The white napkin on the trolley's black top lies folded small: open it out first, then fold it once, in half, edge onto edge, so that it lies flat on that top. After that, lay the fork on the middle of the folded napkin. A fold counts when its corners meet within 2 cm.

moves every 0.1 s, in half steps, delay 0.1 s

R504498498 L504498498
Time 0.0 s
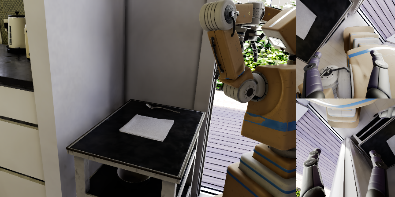C520 R622550543500600500409500458126t500426646i500574647e679506546 L593560503500600500591500542126t500575646i500426647e558500454

R504494498 L504494498
R504482498e499488498 L504482498e519480479
R504466498e498472496 L504468498e529462466
R505454496501500502500e498462496 L503454497503500501500e521452478
R503446497e498462501 L503444497e511452495
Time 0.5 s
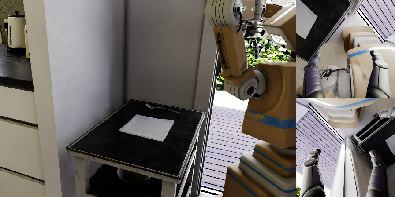C520 R623545543500600500409500458126t500426646i500574647e680502546 L594556503500600500591500542126t500575646i500426647e562496450

R502448499e498464501 L502448499e506454504
R503452501e499462498 L503454501e501454508
R502458499e498462496 L502458499e498456510
R502454499e497462497 L504454498e499456509
R504456498e497464499 L504454498e499456509
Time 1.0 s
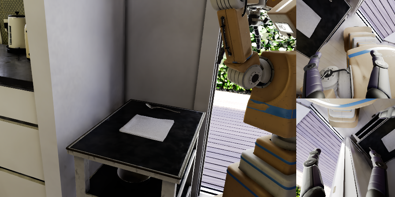C520 R622533543500600500409500458126t500426646i500574647e680492545 L593543503500600501591500542126t500575646i500426647e563484450

R504458498e497462499 L502456499e498456510
R504460500e497464499 L502460499e496458510
R502458499e497464499 L502458499e498458510
R502460499e497464499 L503458501e498458510
R503464501e500460494 L503464501e492460512
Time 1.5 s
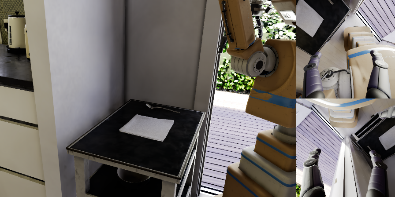C520 R622522543500600500409500458126t500426646i500574647e680481545 L593532503500600501591500542126t500575646i500426647e563473451

R503472501500500500500e500462494 L504474498498500501500e487464514
Re497480497 L504488498e489482511
hold
hold
L504496498
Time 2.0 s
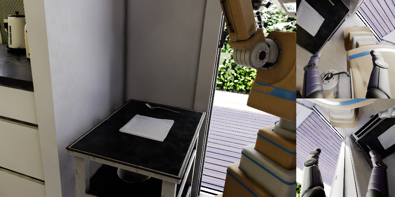C520 R622518543500600500409500458126t500426646i500574647e680474544 L593528504500600500591500542126t500575646i500426647e561466454

hold
L499500498500498500500t500495500i500506500
L475514497500482500500t500488500i500512500
L450530495500466500500t500488500i500512500
L436538492500458500500t500490500i500511500
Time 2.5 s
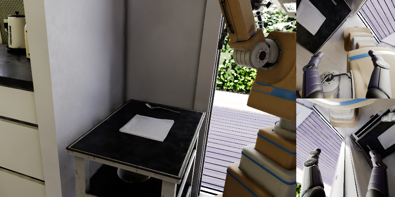C520 R622518543500600500409500458126t500426646i500574647e680474544 L590530503500600500587500550116t500567646i500434647e559467453

L436538492500458500500t500493500i500511500
L439538493501458502500t500495500i500511500
L439538493501458502500t500495500i500511500e474524485
L439540493501458502500t500494500i500511500e480520483
L438542492501456502500t500493500i500511500e485518480
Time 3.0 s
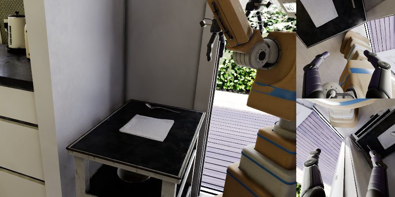C520 R622518543500600500409500458126t500426646i500574647e680474544 L572541502501600500562499579089t500556646i500450647e550474450

L440542491501456502500t500492500i500511500e491514480
L443542489499458503500t500492500i500512500e489516485
L452536490500458504500t500492500i500512500e493512488
L464530491502458504500t500492500i500512500e493510490
L470526491501458502500t500492500i500512500e493508490
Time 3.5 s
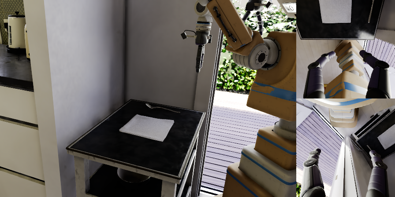C520 R622518543500600500409500458126t500426646i500574647e680474544 L557553500501600500526500597061t500544646i500466647e546479445

L472526490501458502500t500489500i500513500e497506493
L471528488501456502500t500488500i500506500e493510494
L473528488501458502500t500488500i500506500e488514497
L473530488499458503500t500487500e492510497
L473530488498458501500t500496499i500508498e495508498
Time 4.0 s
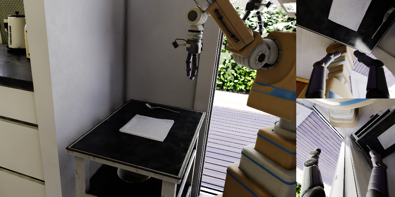C520 R622518543500600500409500458126t500426646i500574647e680474544 L549561497501600500487500599032t500528647i500479647e544482442

L474530489500458500500t500484494i500526489
L474530489501458502500t500495499i500507498
L473532488501458502500t500483495i500518492e490510498
L475530487501458502500t500503503i500486505e495506498
L477528486499458503500e488514498
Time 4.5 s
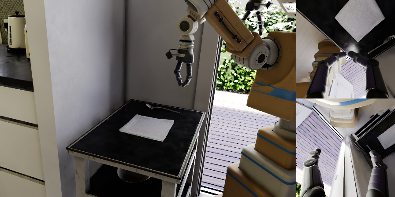C520 R622518543500600500409500458126t500426646i500574647e680474544 L541571494501600500450500587000t500512643i500497641e541486441

L477530486498458501500e484522498
L477530486500458500500
L477528488501458502500
L479528487501458502500
L480530484500458500500
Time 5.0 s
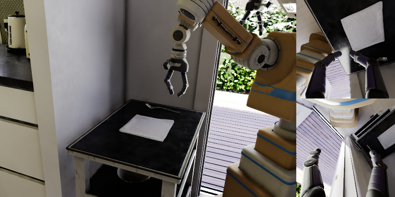C520 R622518543500600500409500458126t500426646i500574647e680474544 L534579491501600500421500561020t500519646i500482646e538491439

L478534483500458500500
L477538481499458503500
L479538481499458503500
L481538482500458500500
L483538481500458500500
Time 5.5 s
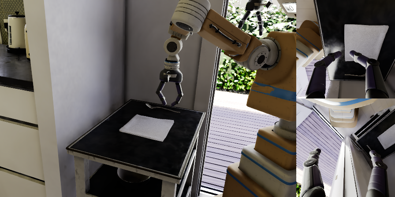C520 R622518543500600500409500458126t500426646i500574647e681474544 L528590487501600500403501526020t500519646i500482646e534499437

L483538481499458503500
L485536480499458503500
L485536480500458500500
L484536478500458500500
L484536478501458502500
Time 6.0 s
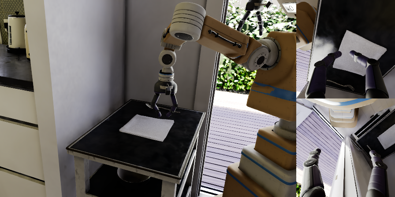C520 R622518543500600500409500458126t500426646i500574647e681474544 L523601482501600500401501487020t500519646i500482646e532506435

L485536480501458502500
L488534481500460500500
L493520488498474501500
hold
hold
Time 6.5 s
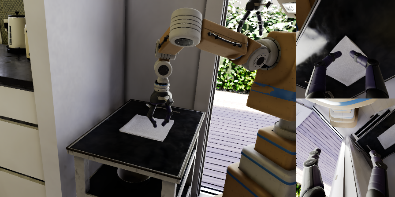C520 R622518543500600500409500458126t500426646i500574647e681474544 L519609478501600500410500457020t500519646i500482646e531510434

hold
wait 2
L504494498
hold
L504494498
L504496498
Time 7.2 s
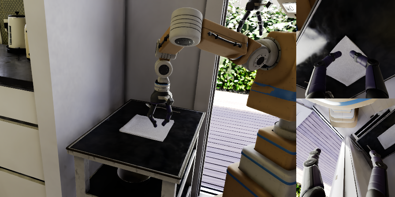C520 R622518543500600500409500458126t500426646i500574647e681474544 L519609478500600500409500458020t500519646i500482646e531509434

hold
L502498499
L500514496
L500530489
L497536488
L497534488
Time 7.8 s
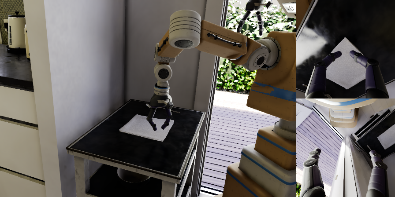C520 R622518543500600500409500458126t500426646i500574647e681474544 L519613476500600500409500458020t500519646i500482646e530511434

L500528494
L503520497
L504518498
L502516499
L502510499
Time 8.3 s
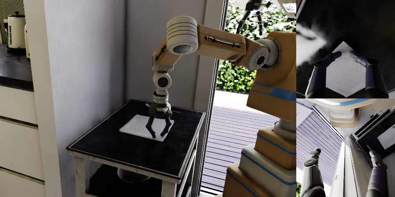C520 R622518543500600500409500458126t500426646i500574647e681474544 L518621475500600500409500458020t500519646i500482646e529515435

hold
hold
L505502481t500501501i500499501
L510502461t500502501
L511500450
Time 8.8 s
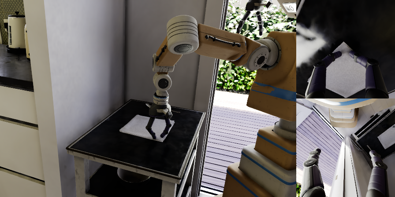C520 R622518543500600500409500458126t500426646i500574647e680474544 L518621473500600500409500458018t500517646i500482646e529515434

L512500447t500503501
L514502435t500503501
L518502425
L520502420t500503501i500498502
L520502418
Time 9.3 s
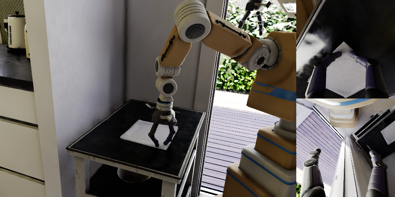C520 R622518543500600500409500458126t500426646i500574647e680474544 L521621457500600500409500458019t500518646i500482646e534504431

L518502419
L519502416i500497501
L520502418
L518502419
L518502419i500497501
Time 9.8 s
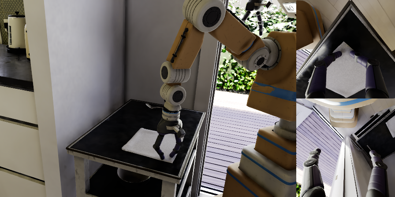C520 R622518543500600500409500458126t500426646i500574647e680474544 L525621436500600500409500458020t500519646i500482646e541497427

L519502421
L514502451i500497502
L507502482
hold
Li500496501
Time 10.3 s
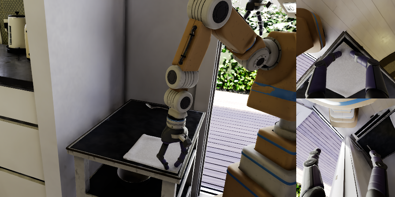C520 R622518543500600500409500458126t500426646i500574647e680474544 L528621424500600500409500458020t500519646i500482647e544496424

Lt500496500i500504500
Lt500495500i500505500
Lt500495500
Lt500495500i500505500
Lt500495500i500505500
L503502501
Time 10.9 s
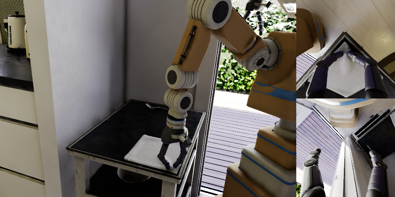C520 R622518543500600500409500458126t500426646i500574647e680474544 L528621423500600500409500458010t500514646i500487646e544496424

Lt500496500i500504500
Lt500496500i500504500
Lt500496500
Lt500496500i500504500
Lt500498499i500503499
Lt500495498i500508497
Lt500491496i500514494
Lt500490496i500514494
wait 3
L499486503
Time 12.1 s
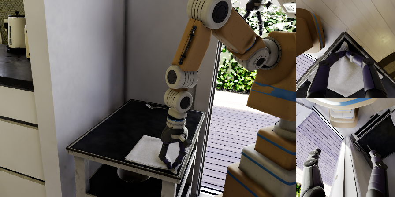C520 R622518543500600500409500458126t500426646i500574647e680474544 L528621423500600500409500458000t500508646i500492646e544496424

L497470503
L495460504
L495460504
L499472503
hold
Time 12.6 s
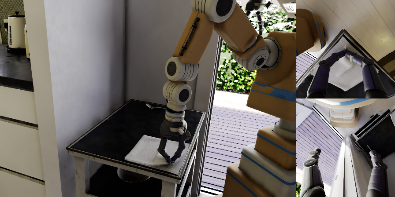C520 R622518543500600500409500458126t500426646i500574647e681474544 L527614424500600500409500458000t500508646i500492647e547490425

hold
hold
hold
L491476521
L479454543
L472442557
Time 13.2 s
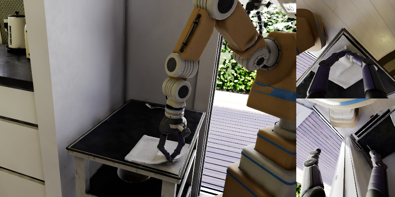C520 R622518543500600500409500458126t500426646i500574647e681474544 L526611426500600500409500458000t500508646i500492647e548488426

L469438565
L469436565
L465434567
L461438566
L453442568e493496514
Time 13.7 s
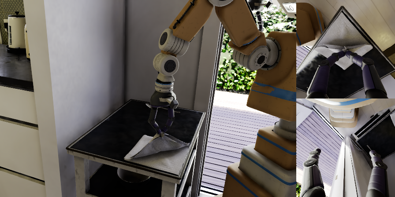C520 R622518543500600500409500458126t500426646i500574647e680474544 L517596443500600499409500458000t500508646i500492647e551479435

L442448563e480516500
L435458558
L426470551502500504500
L417482546500500511500
L414496532498500516500
